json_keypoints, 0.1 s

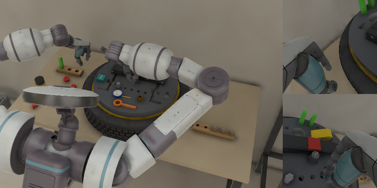R 677 -75 252, -1 -1 -100, 87 -50 0, 4, tips 21 40 153, 25 73 155, 9 56 78. L 774 253 200, 0 -1 -100, -98 21 0, 16, tips 21 -32 153, 23 -84 155, 9 -54 93. Base. Camera -501 -511 1359, 68 23 -70, 32 -95 0
{"right": {"points": [677.9, -74.1, 371.5, 666.4, -68.8, 251.6, 687.4, -80.8, 251.4], "thumb": [21.3, 40.1, 152.6], "index": [24.6, 73.2, 154.7], "middle": [8.9, 56.2, 78.4]}, "left": {"points": [774.6, 253.2, 319.8, 756.5, 256.3, 199.8, 791.8, 248.8, 199.7], "thumb": [21.4, -32.4, 152.8], "index": [22.9, -83.9, 154.6], "middle": [8.8, -54.1, 92.8]}, "base": [0.0, 0.0, 0.000]}

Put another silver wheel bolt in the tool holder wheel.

{"right": {"points": [679.0, -29.5, 361.5, 669.3, -25.2, 241.5, 686.9, -35.1, 241.5], "thumb": [25.3, 56.1, 148.6], "index": [26.8, 57.7, 149.4], "middle": [8.9, 56.3, 78.4]}, "left": {"points": [794.6, 302.4, 312.8, 776.2, 304.8, 192.8, 812.3, 298.7, 192.7], "thumb": [21.5, -32.2, 152.9], "index": [22.8, -83.4, 154.6], "middle": [8.8, -54.0, 92.6]}}
